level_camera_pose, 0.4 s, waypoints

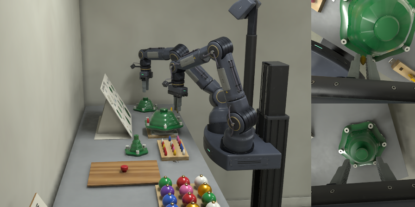R -64 541 2404, 0 100 0, 26 0 97, 54. L 115 542 1950, 0 100 0, -58 0 82, 12. Base. Camera 1524, 0 26 97, 100 0 0
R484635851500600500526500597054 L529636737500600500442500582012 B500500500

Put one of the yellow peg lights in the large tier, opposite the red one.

L531641749500600500442500582008
